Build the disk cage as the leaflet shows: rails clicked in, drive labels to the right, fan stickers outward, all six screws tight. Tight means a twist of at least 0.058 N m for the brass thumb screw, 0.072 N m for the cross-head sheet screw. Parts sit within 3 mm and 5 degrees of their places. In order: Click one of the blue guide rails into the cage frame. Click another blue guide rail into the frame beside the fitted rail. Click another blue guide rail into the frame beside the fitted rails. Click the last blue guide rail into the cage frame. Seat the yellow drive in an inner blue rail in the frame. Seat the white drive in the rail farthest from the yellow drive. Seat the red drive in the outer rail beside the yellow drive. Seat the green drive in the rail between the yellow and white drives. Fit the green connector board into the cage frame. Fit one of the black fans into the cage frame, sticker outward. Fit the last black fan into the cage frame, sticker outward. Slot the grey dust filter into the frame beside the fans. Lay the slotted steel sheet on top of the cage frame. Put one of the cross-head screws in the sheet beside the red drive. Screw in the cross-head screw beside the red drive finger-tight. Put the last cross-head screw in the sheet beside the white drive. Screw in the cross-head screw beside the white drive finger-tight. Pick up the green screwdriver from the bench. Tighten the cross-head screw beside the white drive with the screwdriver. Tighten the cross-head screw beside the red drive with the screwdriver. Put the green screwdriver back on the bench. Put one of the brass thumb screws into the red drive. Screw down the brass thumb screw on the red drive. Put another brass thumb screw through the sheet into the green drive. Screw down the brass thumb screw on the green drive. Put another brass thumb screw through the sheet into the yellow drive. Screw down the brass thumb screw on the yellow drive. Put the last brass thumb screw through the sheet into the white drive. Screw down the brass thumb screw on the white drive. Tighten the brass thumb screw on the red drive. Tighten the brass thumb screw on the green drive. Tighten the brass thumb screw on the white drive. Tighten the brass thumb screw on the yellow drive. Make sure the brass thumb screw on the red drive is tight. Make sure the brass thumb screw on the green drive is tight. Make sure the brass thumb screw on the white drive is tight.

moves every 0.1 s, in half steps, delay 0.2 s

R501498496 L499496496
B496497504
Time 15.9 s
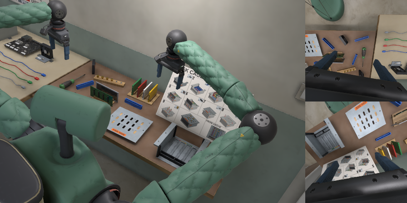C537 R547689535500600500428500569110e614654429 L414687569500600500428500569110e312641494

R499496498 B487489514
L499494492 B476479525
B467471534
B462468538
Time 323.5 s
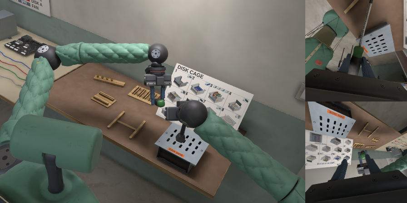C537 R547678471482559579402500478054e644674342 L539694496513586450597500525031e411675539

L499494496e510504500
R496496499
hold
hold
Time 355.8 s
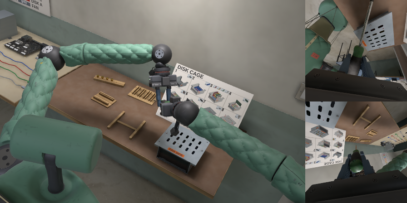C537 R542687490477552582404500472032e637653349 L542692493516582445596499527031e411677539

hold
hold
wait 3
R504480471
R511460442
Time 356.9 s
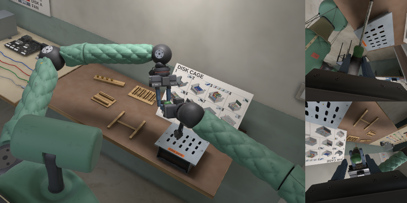C537 R545678476477552582404501473054e637652331 L541692493516582445596499527031e411677539

R425428457435522487500e425364570 L419532567508514501500e448524502
R418422452434524490500e412364574 L406538577510516502500e437522499
R419418445434524492500e408380572 L406536573512516502500e437524497
R420416439433524496500e404392577 L407536571513518504500e437524495
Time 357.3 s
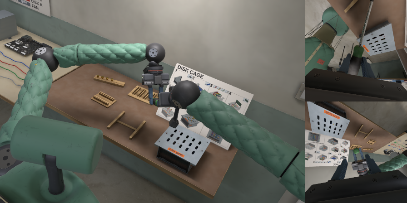C537 R535662464492580559401500486054e622625341 L528698505511585448598499519031e397681540

R423420445437522499500e410412576 L408536573512518502500e436524493
R432426452445520500500e423432568 L410536574512518502500e436524491
R450446465460514502500e445458553 L410538574512518502500e438526489
R468466477474508502500 L408538577514518502500e439524487
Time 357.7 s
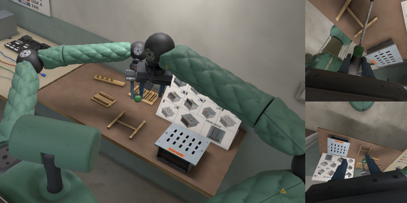C537 R518645452501599517400500504054e602604353 L507706521504589455600499506031e381686537

R488484488486504500500 L412534574514516500500e439526485
L410534574514516500500e441522483
L410534572512518500500e440522481
L408536575512518500500e444522480
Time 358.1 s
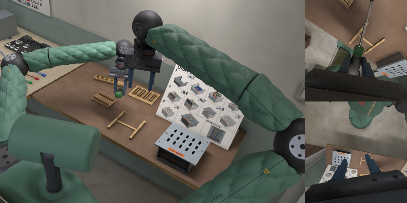C537 R512639448500600500400500510054e597601356 L487715539499593463600499493031e365691533

L410536574514516498500e448522479
L408536577514516498500e448520477
L408536576514518498500e448518476
L412536574514518498500e454518477
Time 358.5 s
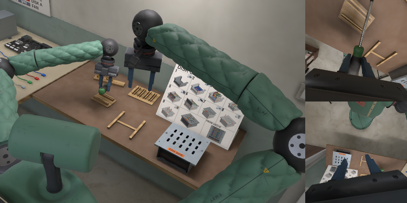C537 R512639448500600500400500510054e597601357 L466724556495596472598499480031e351696528

L414534574512516498500e456518476
L410534576512516496500e458518476
L412534574514518496500e462516477
L410536576514518496500e464516477
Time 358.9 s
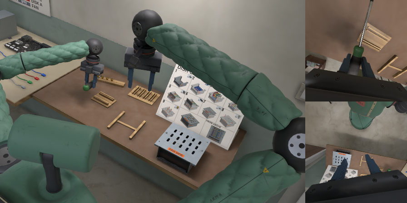C537 R512639448500600500400500510054e597601357 L446733573494598481595499467031e339699521

L411534578514518496500e468514478
L414536576511516494500e473510480
L421538568511514494500
L436540556510512497500
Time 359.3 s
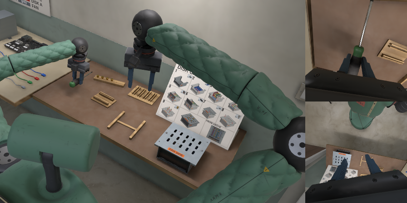C537 R512639448500600500400501510054e597601357 L426742591496599490589499455031e330702515

L462538532506508499500
L491532509
L504524499
L504516497
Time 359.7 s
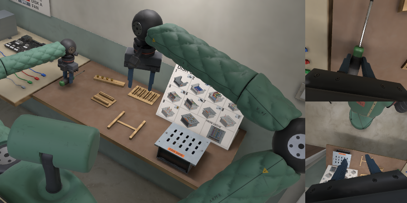C537 R512639448501600500400501510054e598601356 L414752601497600495585500448031e327704513

L501506496
L501502496
L502498498
hold
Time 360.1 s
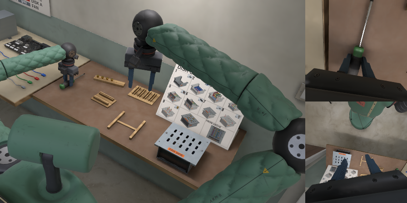C537 R512639448500600500400500510054e598601357 L414756601497600495585500448031e327705513

hold
hold
L502498498502500498500
R503498495
R505498493
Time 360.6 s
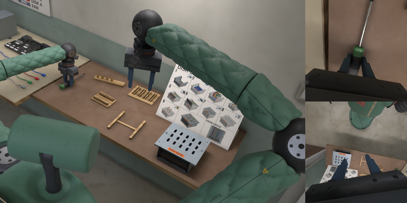C537 R512639448500600500400501510054e598601357 L414756601497600496585500448031e327705513

hold
hold
hold
L502498498500500500515
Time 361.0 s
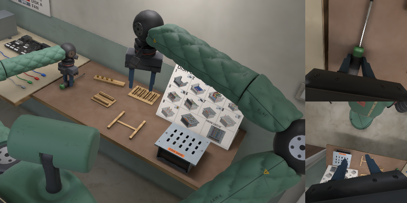C537 R512639448500600500400501510054e598602356 L414756601498600496585500448031e327705513

hold
hold
R501498496
hold
hold
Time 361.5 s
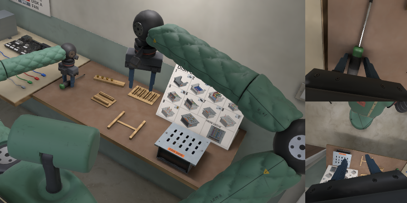C537 R512639448500600500400500510054e598602356 L415756601498600495585500448046e327705513

hold
hold
L502494498
L503494495
hold
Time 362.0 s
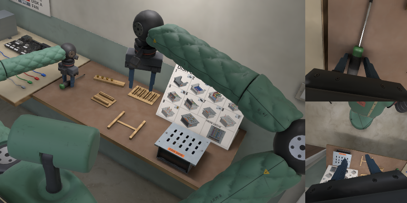C537 R512639448500600500400501510054e598602356 L415756601498600495585500448046e327705513

hold
L502490498
L506464499
L516438502502494500500
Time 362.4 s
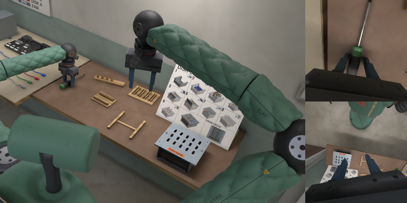C537 R512639448500600500400501510054e598602356 L415755600498600495585500448046e327705513

L542444508502466500500
L571466516502434500500e557488540
L595480524502414500500
L609484528502406500500
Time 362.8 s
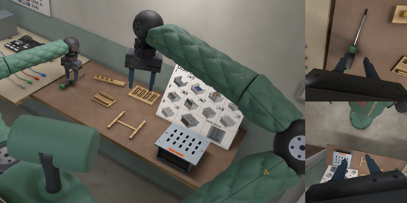C537 R512639447501600500400501510054e598602356 L424745603499600496596500472046e334702518

L611490526502404502500
L613488527504402501500e599492552
L613486527504402501500e604488549
L617484527502398502500e614490548
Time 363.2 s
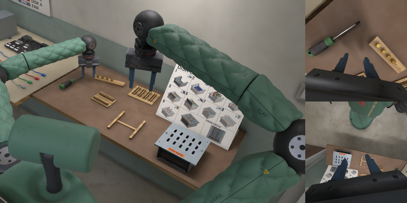C537 R513639448500600500400501510054e598602356 L448744610501600498590501543046e352701528

L611488526502402502500
L601490523502410502500
L567502514502438502500
L531512505502472502500
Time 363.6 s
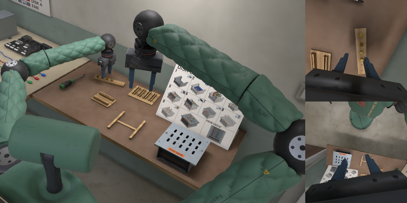C537 R513639448500600500400500510054e598602356 L473742616500600499537501593046e374699537

L508510501502490500500
hold
hold
hold
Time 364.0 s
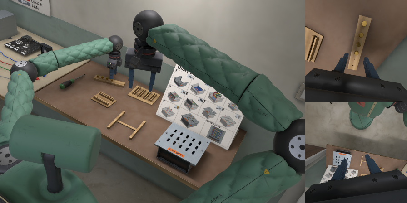C537 R512639448501600500400501510054e597602356 L477744617500600500524500597046e378699538

hold
hold
hold
hold
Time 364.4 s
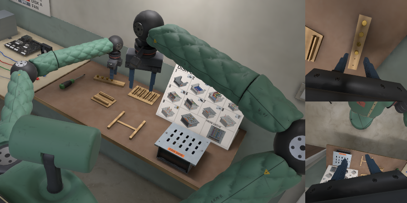C537 R513639448500600500400500510054e598602356 L477744617500600500525500597046e378700538

hold
L496508499500500500478
L492522499500502500500
L492522499
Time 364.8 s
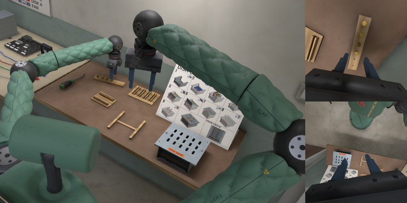C537 R512639448500600500400501510054e598602356 L476745617500600500525500597046e378700538

L496516499
L498516498e510506502
L499514496
L501506496
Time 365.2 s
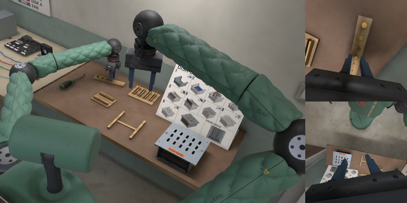C537 R512639448501600500400501510054e598601356 L475750618500600500526500597024e377702538

hold
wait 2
L500496498500500500476
hold
hold
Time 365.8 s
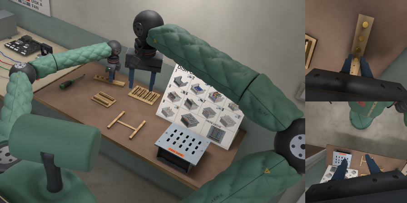C537 R512639448500600500400501510054e598601356 L475752618500600500526500597024e377702538

hold
hold
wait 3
L501478496
L505464491500496500500
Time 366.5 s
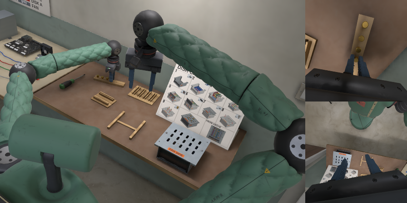C537 R512639448500600500400501510054e598601356 L475752618500600500526500597013e377702538

L525466466500484500500
L549474438500470500500
L566478417500460500500e525494506
L576482404500454500500e527494506
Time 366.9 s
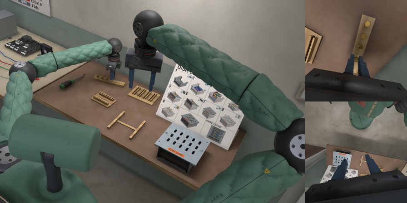C537 R512639448501600500400501510054e598601356 L479746613500600500517500599013e377700538

L580482401500450500500e533498507
L578482401500450500500e542500510
L578482401498452500500e546496509
L580482401498452498500e552496510
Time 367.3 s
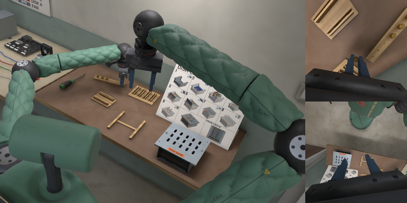C537 R513639448500600500400500510054e598601356 L495743593500600501481499598013e382698539

L578484403500452498500e556496510
L578482403500452500500
L576482404498452500500
L580482399498450500500
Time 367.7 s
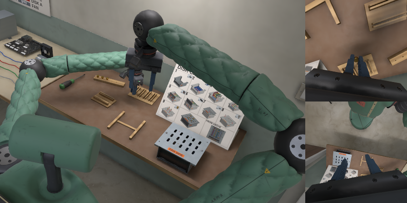C537 R513639448500600500400501510054e598601356 L513740572500600501447499585013e392696541

L578484399500450500500e572488505
L578484401500450500500
L578480403500452498500
L580482399500450498500
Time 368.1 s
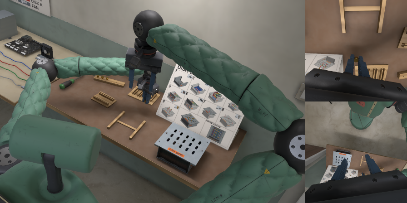C537 R513639448500600500400500510054e597601356 L530737550499600500419499559013e407693542

L576484404500450500500e586484495
L578484403500452500500
L578482403500452500500
L576482402500452500500
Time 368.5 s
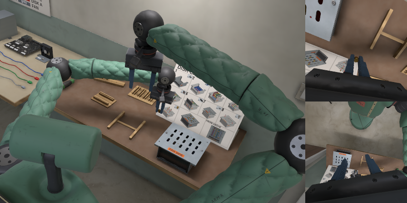C537 R513639448500600500400501510054e597601357 L548734529500600500403500525013e425689541

L573484406500452498500e588488483
L565488419500456498500e582484480
L541504447500472498500
L515516478
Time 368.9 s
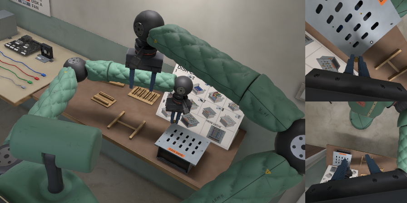C537 R513639448500600500400500510054e597601356 L564731509500600500401500489013e444685537

L501512496
hold
hold
hold
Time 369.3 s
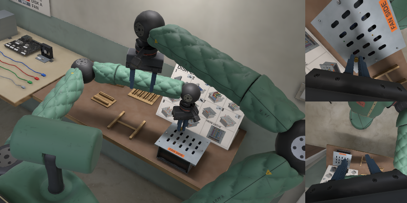C537 R513639448500600500400500510054e597601356 L568733504500600500402500481013e447686536

hold
L498498498
hold
L496500501
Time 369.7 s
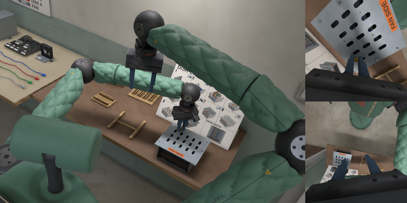C537 R513639447500600500400500510054e597601356 L568733504500600500402500481013e447686536

hold
hold
hold
L494500501
L490502503
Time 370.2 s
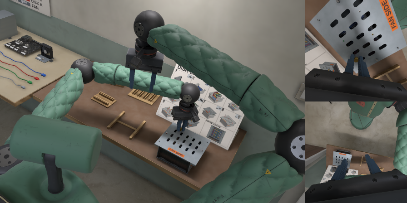C537 R513639447500600500400500510054e597601356 L568734504500600500402500481013e447687536

L492502503
hold
hold
hold
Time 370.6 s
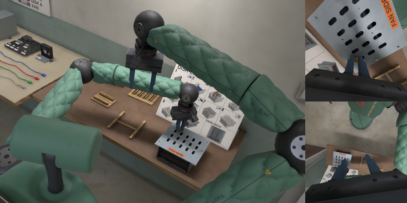C537 R513639447500600500400500510054e597601356 L567735505500600500402500481013e445687537

hold
hold
L500496498
L501494496
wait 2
L498498500
